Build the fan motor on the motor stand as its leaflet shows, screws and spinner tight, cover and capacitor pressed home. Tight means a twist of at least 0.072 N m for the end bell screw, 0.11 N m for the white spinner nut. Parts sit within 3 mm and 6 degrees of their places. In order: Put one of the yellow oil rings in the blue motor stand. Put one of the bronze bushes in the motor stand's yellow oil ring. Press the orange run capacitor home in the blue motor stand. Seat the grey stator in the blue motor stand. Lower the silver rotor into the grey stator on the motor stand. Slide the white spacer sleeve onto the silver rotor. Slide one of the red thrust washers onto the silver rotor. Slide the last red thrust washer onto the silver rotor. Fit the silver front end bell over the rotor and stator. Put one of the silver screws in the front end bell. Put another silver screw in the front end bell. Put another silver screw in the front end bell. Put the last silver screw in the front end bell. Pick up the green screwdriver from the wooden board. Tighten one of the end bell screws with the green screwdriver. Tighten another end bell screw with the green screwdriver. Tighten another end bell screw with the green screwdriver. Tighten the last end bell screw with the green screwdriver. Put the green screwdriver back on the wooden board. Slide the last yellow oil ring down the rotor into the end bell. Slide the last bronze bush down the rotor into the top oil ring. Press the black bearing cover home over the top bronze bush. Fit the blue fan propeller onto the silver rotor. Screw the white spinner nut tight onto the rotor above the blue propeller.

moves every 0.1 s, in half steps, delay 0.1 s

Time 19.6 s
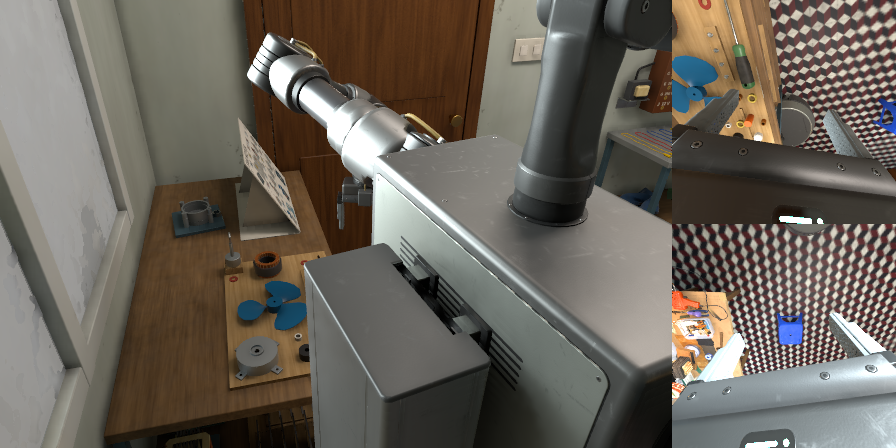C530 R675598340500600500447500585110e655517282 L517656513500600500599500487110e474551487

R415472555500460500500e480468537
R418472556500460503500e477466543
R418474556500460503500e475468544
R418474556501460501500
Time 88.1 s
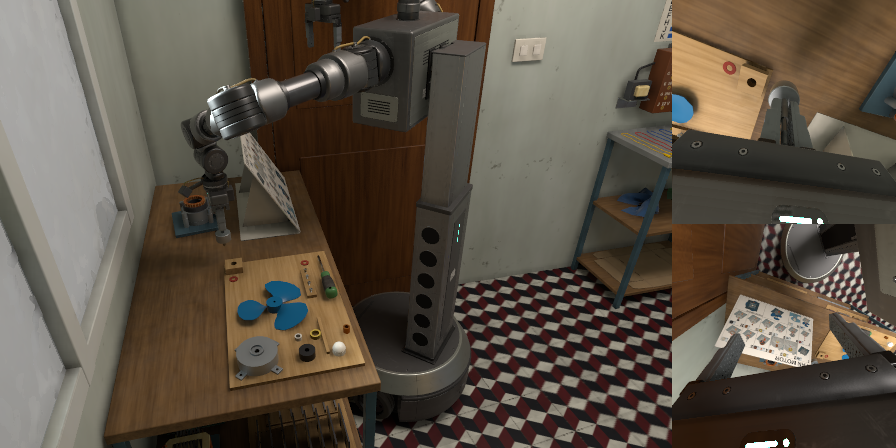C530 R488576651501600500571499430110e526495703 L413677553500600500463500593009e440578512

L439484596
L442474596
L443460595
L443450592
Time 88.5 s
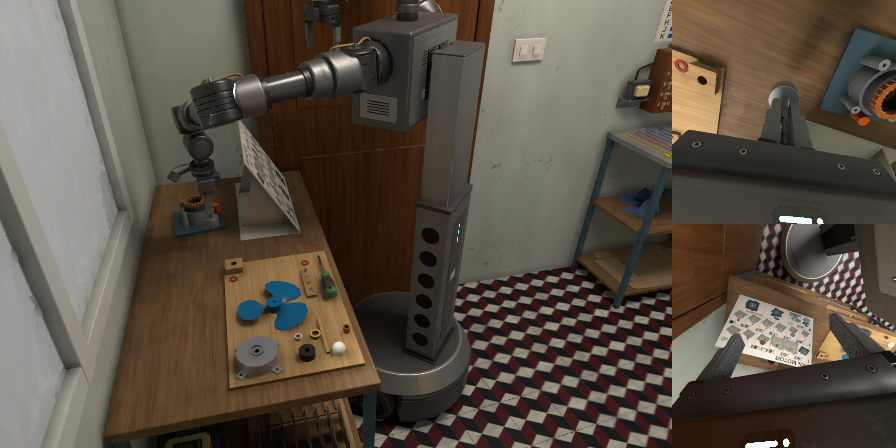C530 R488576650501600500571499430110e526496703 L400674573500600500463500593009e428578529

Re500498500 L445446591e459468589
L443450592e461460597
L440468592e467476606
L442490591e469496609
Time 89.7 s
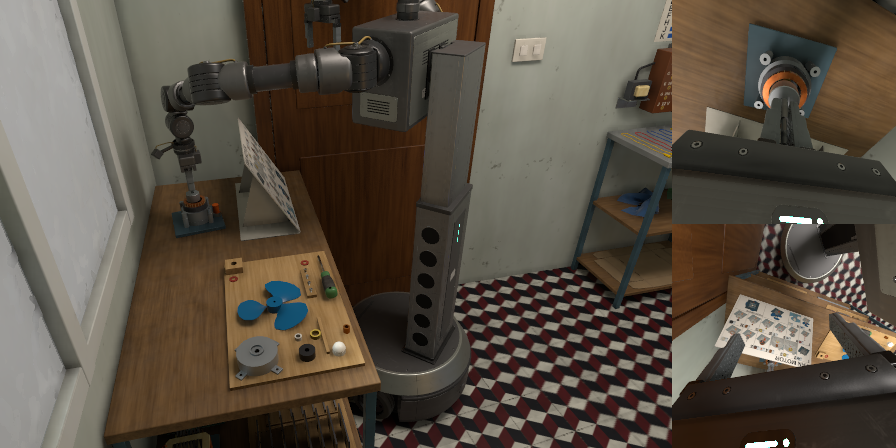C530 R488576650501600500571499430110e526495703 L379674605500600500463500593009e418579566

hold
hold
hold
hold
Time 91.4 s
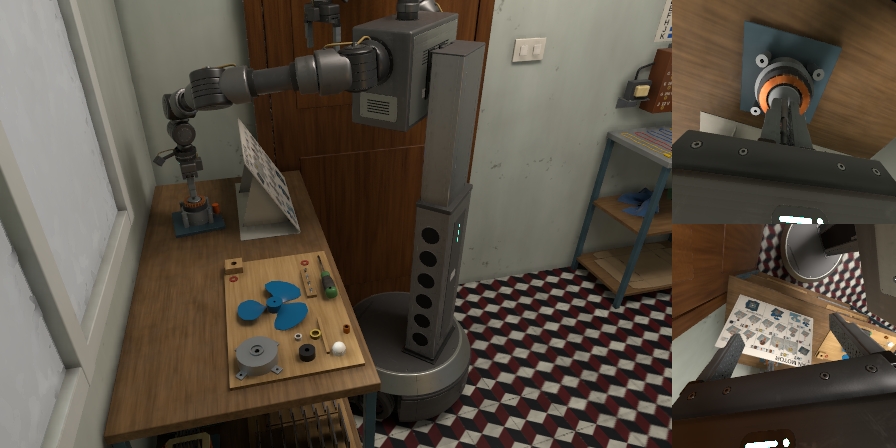C530 R488576651501600500571499430110e526495703 L379680605500600500463500593009e418583567

L500508500
L500508500
L501510499
L501508499
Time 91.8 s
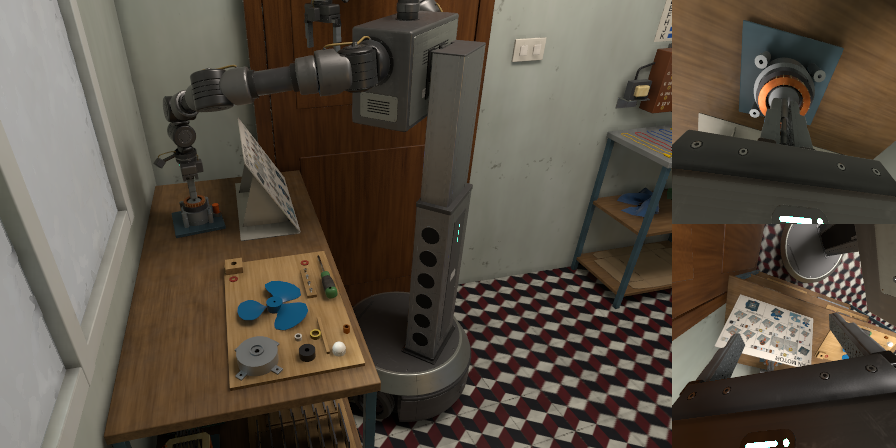C530 R488576651501600500571499430110e526495703 L379682605500600500463500593009e418584567

hold
L500500500
hold
hold
L500500500500500500510
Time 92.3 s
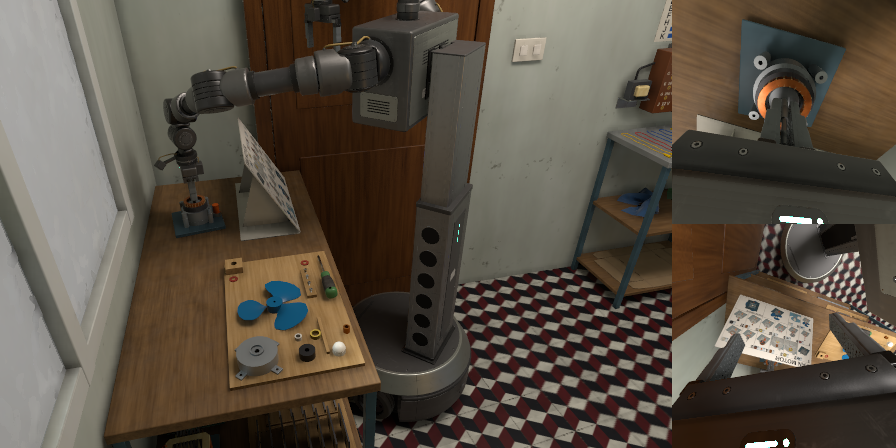C530 R488576651501600500571499430110e526495703 L379683605500600500463500593009e418585568

L500500500500500500507
hold
hold
L500500500
hold
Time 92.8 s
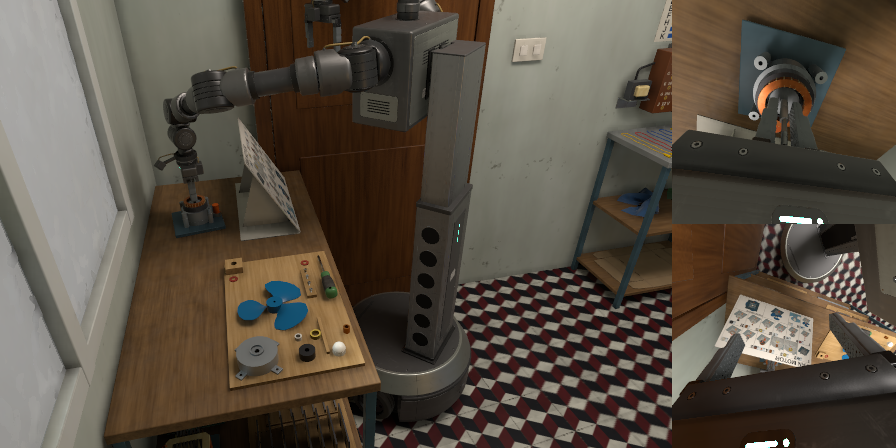C530 R488576651501600500571499430110e526495703 L379683605500600500463500593016e418585568

hold
L500476500
L500448500
L500414500
L506400495500500500516
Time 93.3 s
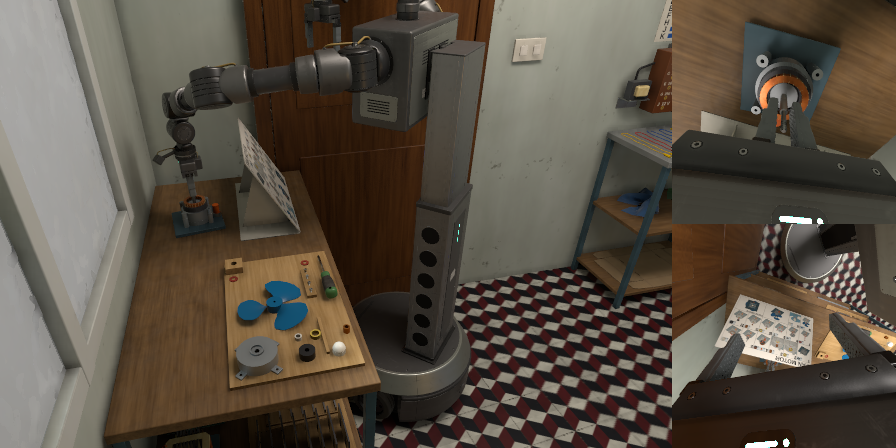C530 R488576651501600500571499430110e526495703 L379674605500600500463500593016e418579565

L524412467e506436441
L546442434e514444409
L561486412e523474395
L562522408e529502401
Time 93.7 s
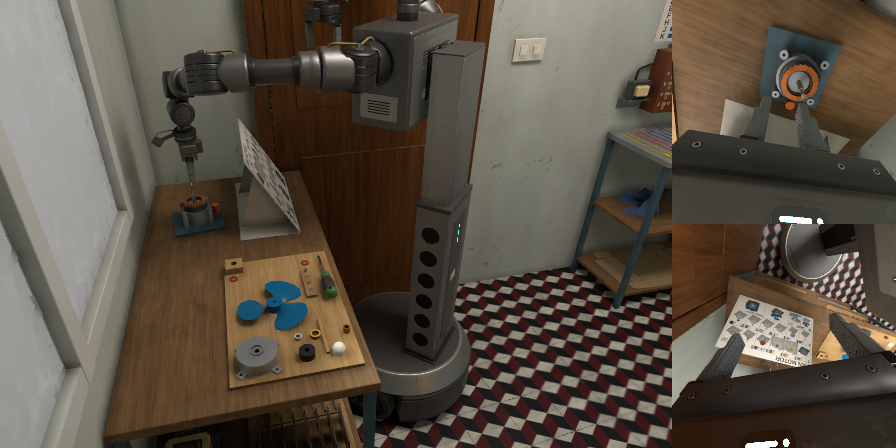C530 R488575651501600500571499430110e526495703 L388662592499600500463500593032e420569549

L562550408
L559558414
L559560416
L558562418
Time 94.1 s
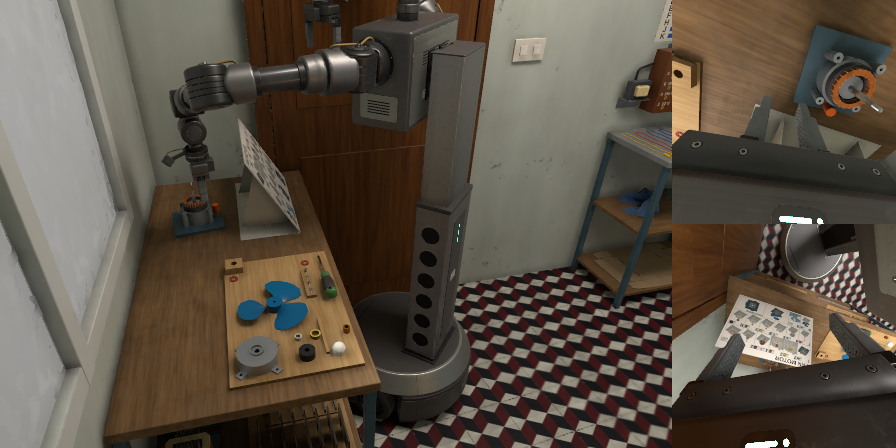C530 R488576651501600500571499430110e527495703 L399672577500600500463500593032e427574531

L558562418
L559560416
L559554416
L561548412
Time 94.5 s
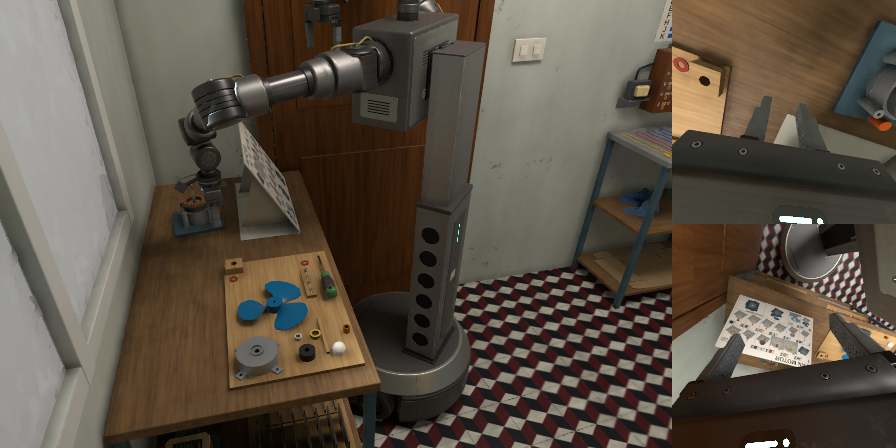C530 R488576651501600500571499430110e526495703 L410685560500600500463500593032e436579517

L562536408
L565524405
L567512404
L568504403
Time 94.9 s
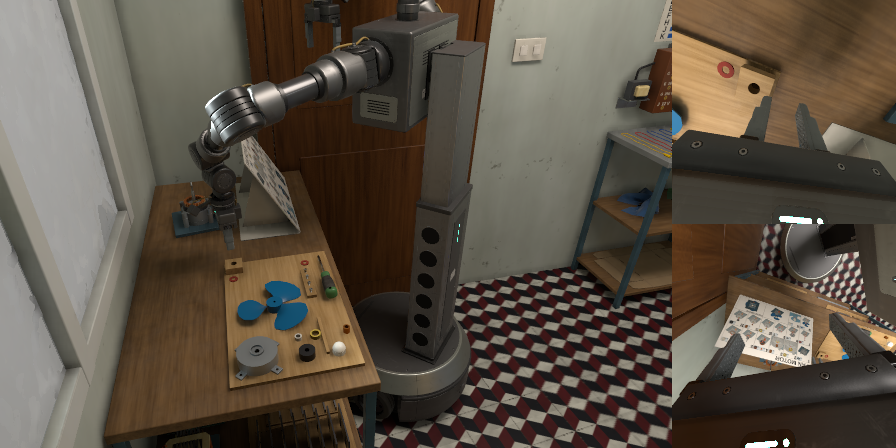C530 R488576651501600500571499430110e526495703 L423690541500600500463500593032e449580503

L568502403
L568500403
L567500404
L568500403e589478452
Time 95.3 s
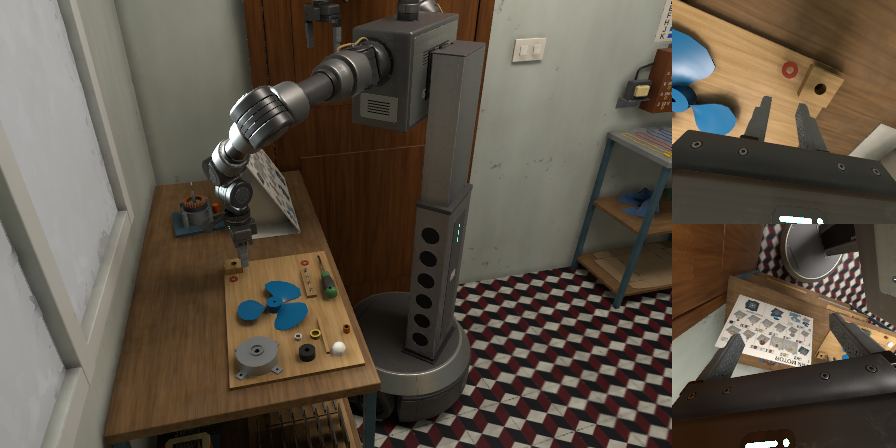C530 R488576651501600500571499430110e526495703 L437690521500600500463500593032e466576491

L567500404e587478456
L567498404e585478463
L566498403e579476471
L568500403e572478478
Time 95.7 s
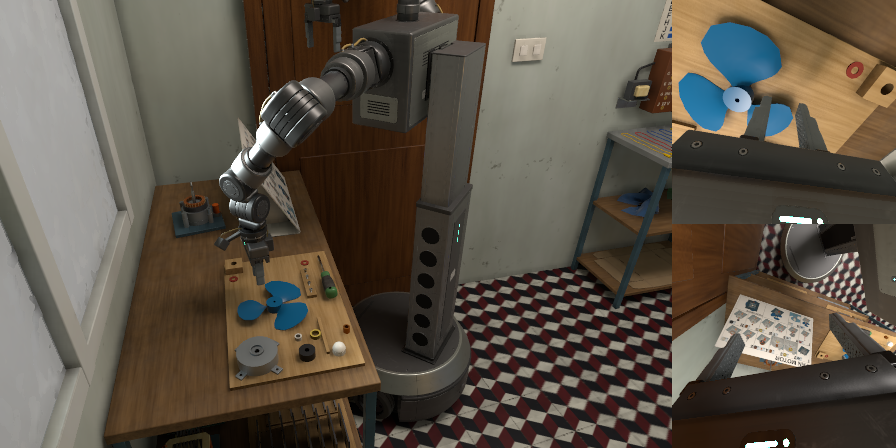C530 R488575651501600500571499430110e527495703 L450690501500600500463500593032e483571483

L568500403e567476482
L568498403e563480486
L567498404e556484490
L567502404e550490492
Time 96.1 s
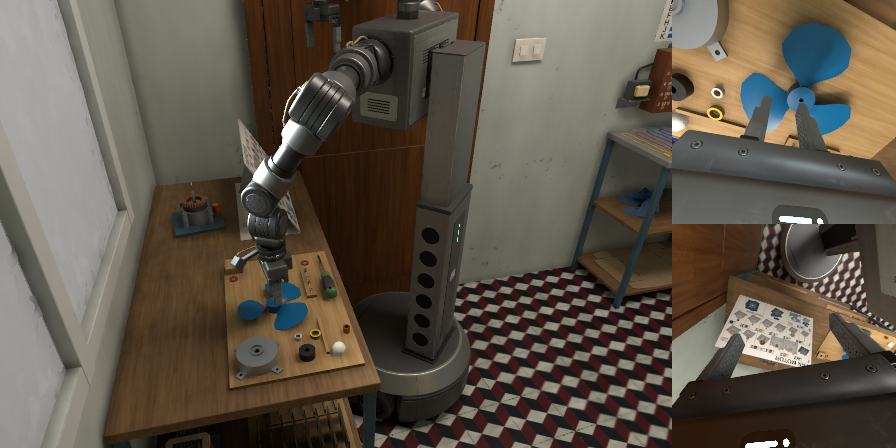C530 R488576651501600500571499430110e526495703 L464690482500600500463500593032e496567480

L562508411e546500494
L550518425e536516495
L534526451e519524497
L518526473e506520497
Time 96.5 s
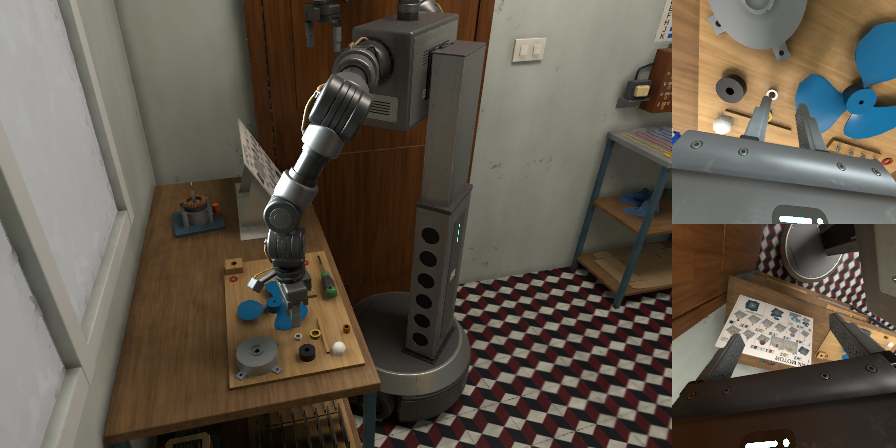C530 R488575651501600500571499430110e526495703 L474694466500600500463500593032e503569479

L506516489
hold
hold
hold
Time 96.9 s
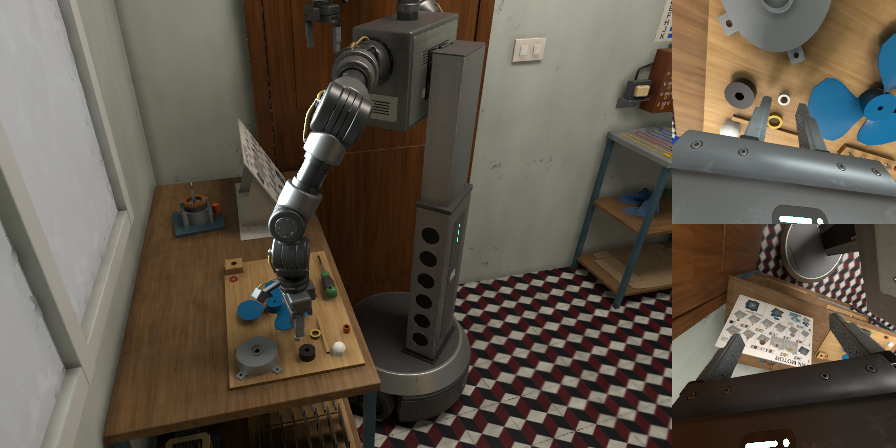C530 R488576651501600500571499430110e526495703 L475696465500600500463500593032e503571479

hold
L500514500
L500526500e513534499
L500528500e531548499
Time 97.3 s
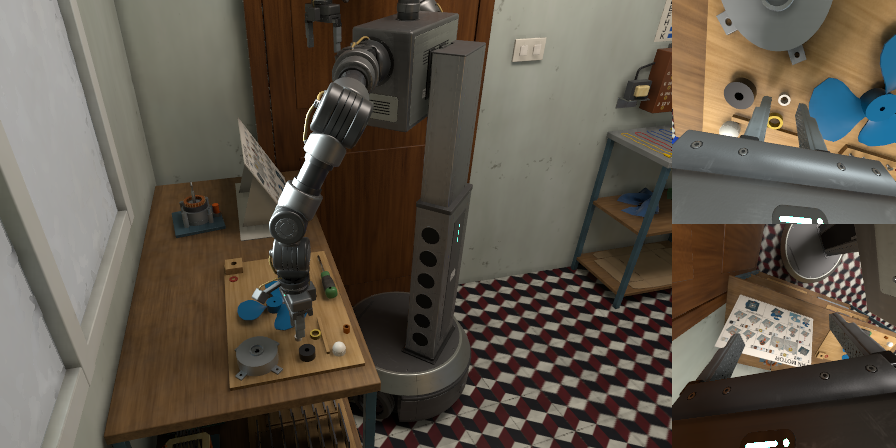C530 R488576651501600500571499430110e527495703 L475698465500600500463500593032e503574479

L503522500e537548499
L503516500e525536501
L501514501e518526502
Le508518500
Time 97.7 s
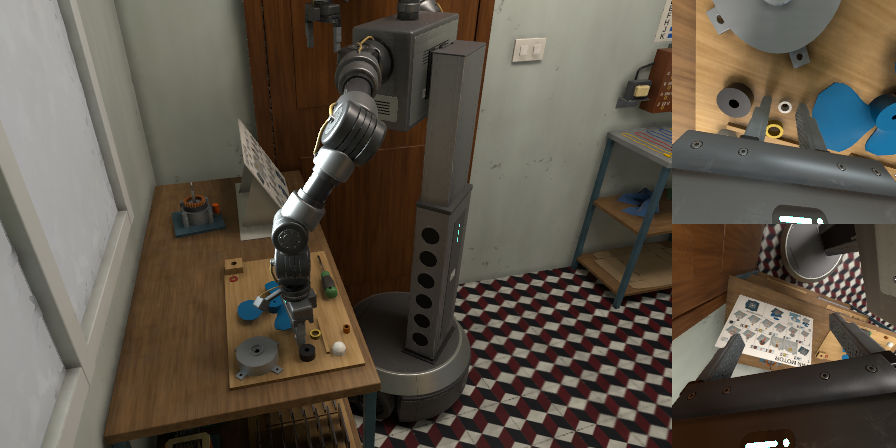C530 R488576650501600500571499430110e526495703 L476702465500600500463500593032e509582479

hold
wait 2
L500500500500500500476
hold
hold
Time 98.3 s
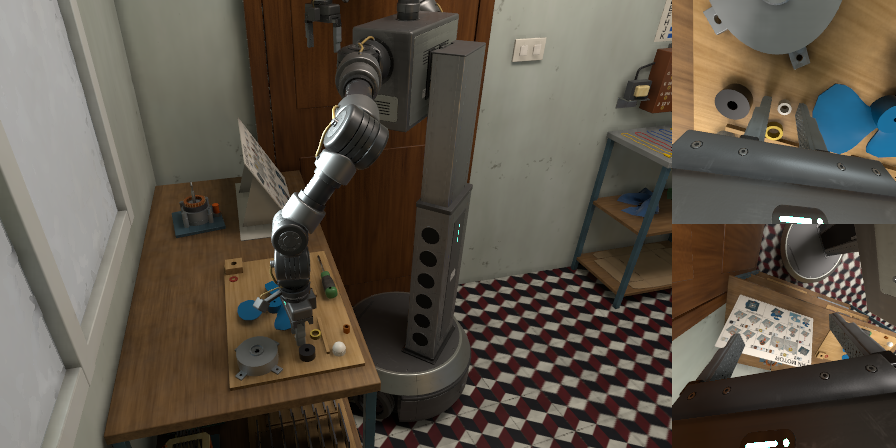C530 R488576651501600500571499430110e526495703 L475703465500600500463500593032e509583479

hold
hold
hold
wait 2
L497480508
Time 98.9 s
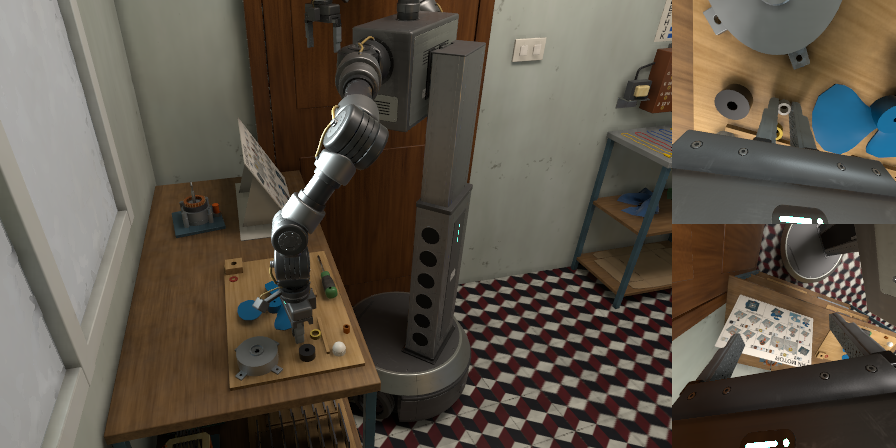C530 R488576651501600500571499430110e526495703 L475703465500600500463500593015e509583479

L488460519
L474450543
L457452566
L444464584e473486500
